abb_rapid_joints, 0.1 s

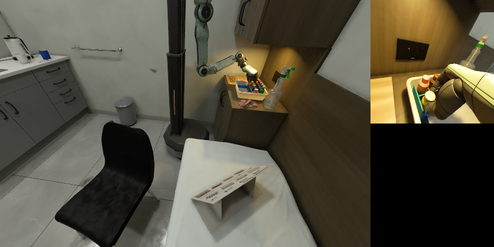R joints -20 0 114 -34 -79 67, 592 82 902, 31 12 -94, 69 -71 14, 16, tips 19 31 149, 21 79 150, 8 55 76, -14 52 68. Torso joints 683. Base. Camera 164 -1278 1375, -11 78 -62, 99 17 3
MoveAbsJ [-20.5,0.2,113.9,-33.6,-79.2,67.4], vmax, fine, tool0;
g_MoveTo 16.5;
Set_thumb [19.4,31.0,148.6];
Set_index [20.8,78.6,150.0];
Set_middle [8.2,54.5,75.8];
Set_ring [-14.2,51.8,67.5];
Set_torso [682.8];
Set_base [0.0,0.0,0.0];

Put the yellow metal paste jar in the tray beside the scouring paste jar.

MoveAbsJ [-20.5,0.4,114.3,-33.5,-79.6,67.1], vmax, fine, tool0;
g_MoveTo 17.0;
Set_thumb [19.5,30.6,148.5];
Set_index [20.8,79.6,150.0];
Set_middle [8.1,53.7,76.4];
Set_ring [-14.3,51.9,67.5];
